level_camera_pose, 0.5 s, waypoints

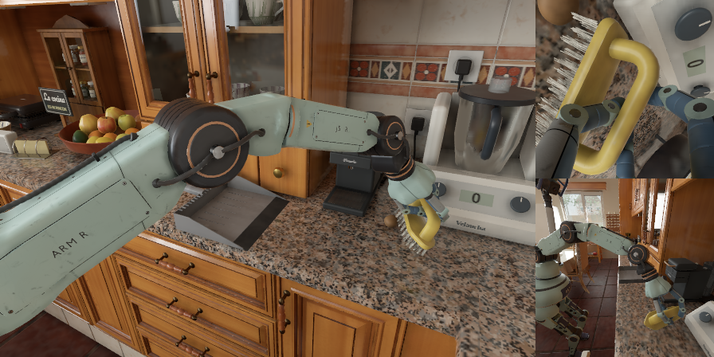R 344 426 633, 60 79 16, 80 -57 -19, 23, tips 0 -5 145, 24 16 147, -20 13 146. Camera 1418, -2 46 89, 100 4 0
R586607408560579516580443481023t500500500i500500500m500500500

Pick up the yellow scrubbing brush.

R580608400574568504566430473008t500510495i500493499m502496499
